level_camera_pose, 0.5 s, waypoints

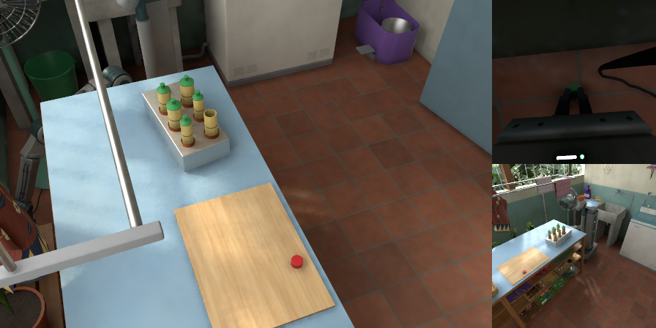R -1014 1862 1233, -19 98 -7, -34 0 94, 14. Base. Camera 1896, 0 74 67, 100 0 0
R246965558481598493466500594014 B500500500

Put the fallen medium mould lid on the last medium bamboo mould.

R249947564481598493466501594000 B500500503
